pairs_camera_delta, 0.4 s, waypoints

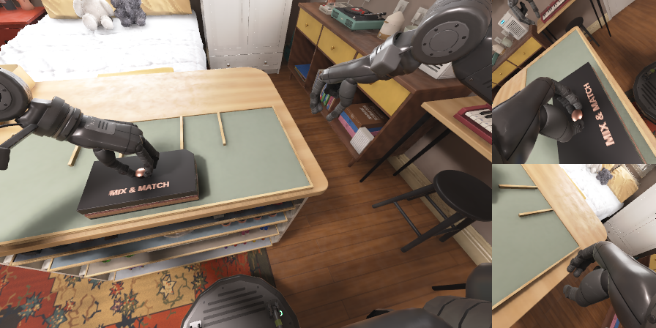R 187 -126 443, -4 60 80, -61 -65 46, 22, tips 15 28 124, 23 65 126, 6 64 126, -10 40 66, -22 39 59. L -235 15 408, -2 62 78, -96 22 -19, 15, tips 15 -31 124, 24 -61 125, 7 -62 125, -10 -43 56, -22 -42 51. Base. Camera 414, 4 -60 -80

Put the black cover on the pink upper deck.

R: position x=+0 y=+0 z=-1 rotation rx=+0.1 ry=+0.2 rz=+0.0 thumb thumb_x=+0 thumb_y=+0 thumb_z=+0 index index_x=+0 index_y=+0 index_z=+0 middle middle_x=+0 middle_y=+0 middle_z=+0 ring ring_x=+0 ring_y=+0 ring_z=+0 little little_x=+0 little_y=+0 little_z=-1 | L: position x=-1 y=+3 z=+3 rotation rx=+0.0 ry=+0.1 rz=+0.2 grip=-15 thumb thumb_x=+5 thumb_y=-28 thumb_z=-11 index index_x=-3 index_y=+14 index_z=-6 middle middle_x=-2 middle_y=+13 middle_z=-6 ring ring_x=+0 ring_y=+0 ring_z=+0 little little_x=+0 little_y=+0 little_z=+0 | base forward=+0 left=-1 turn_left=+0.0
